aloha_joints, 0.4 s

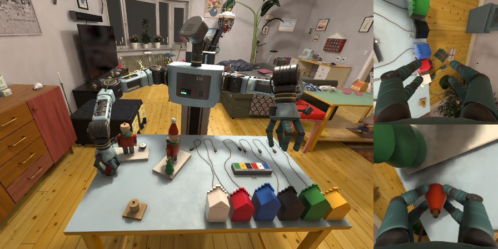R joints 78 44 -93 71 86 -77 -65, 557 -294 20, 0 0 -100, -4 100 0, 23, tips 19 -20 130, 19 20 130, -19 21 130, -19 -21 130. L joints 96 68 -73 99 -104 92 43, 552 383 302, 45 12 -88, 85 23 47, 52, tips 18 34 131, 19 -34 131, -19 -34 131, -19 34 131. Torso joints 632. Base. Camera 1047 161 607, -85 -17 -49, -22 97 5
[1.669, 1.192, -1.267, 1.722, -1.818, 1.601, 0.745, 0.47, 0.018, 0.034, 0.131, 0.019, -0.034, 0.131, -0.019, -0.034, 0.131, -0.019, 0.034, 0.131, 1.365, 0.771, -1.627, 1.240, 1.496, -1.335, -1.130, 0.21, 0.019, -0.020, 0.130, 0.019, 0.020, 0.130, -0.019, 0.021, 0.130, -0.019, -0.021, 0.130, 0.632, 0.000, 0.000, 0.000]

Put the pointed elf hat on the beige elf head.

[1.669, 1.191, -1.267, 1.721, -1.818, 1.601, 0.745, 0.47, 0.018, 0.034, 0.131, 0.019, -0.034, 0.131, -0.019, -0.034, 0.131, -0.019, 0.034, 0.131, 1.376, 0.778, -1.624, 1.253, 1.498, -1.346, -1.126, 0.05, 0.018, -0.003, 0.123, 0.019, -0.005, 0.120, -0.019, -0.005, 0.119, -0.019, 0.005, 0.120, 0.632, 0.000, 0.000, 0.000]
